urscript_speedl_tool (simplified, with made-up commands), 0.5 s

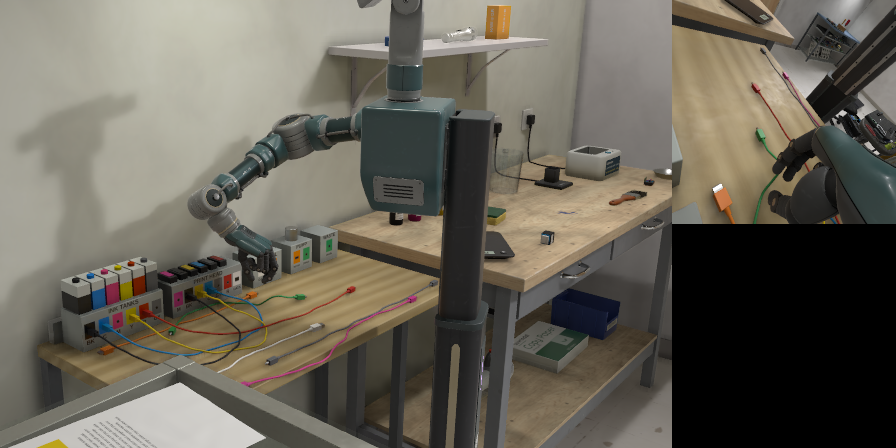R -174 672 1771, 5 100 8, 99 -4 -9, 17, tips 15 31 124, 24 63 125, 6 63 125, -10 41 66, -22 40 58. Base. Camera 746, 1 29 96, 100 -2 0

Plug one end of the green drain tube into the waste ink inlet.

speedl(in_tool([0.058, 0.116, 0.022, -0.11, -0.04, 1.10]), a=5)
rq_move(210)
set_thumb([0.000, 0.000, 0.000])
set_index([0.000, 0.000, 0.000])
set_middle([0.000, 0.000, 0.000])
set_ring([0.000, 0.000, 0.000])
set_little([0.001, -0.002, 0.003])
set_base([0.000, 0.000, 0.000])
